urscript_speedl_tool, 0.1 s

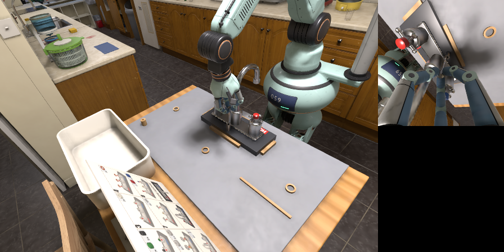R 93 462 603, 19 97 16, -92 12 36, 9, tips 0 -12 146, 11 6 146, -12 6 146. Base. Camera 1472, -8 66 75, 99 12 0

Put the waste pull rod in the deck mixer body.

speedl(in_tool([0.006, 0.011, 0.011, 0.00, 0.00, 0.00]), a=5)
rq_move(255)
set_thumb([0.000, 0.000, 0.000])
set_index([0.000, 0.000, 0.000])
set_middle([0.000, 0.000, 0.000])
set_base([0.000, 0.000, 0.00])
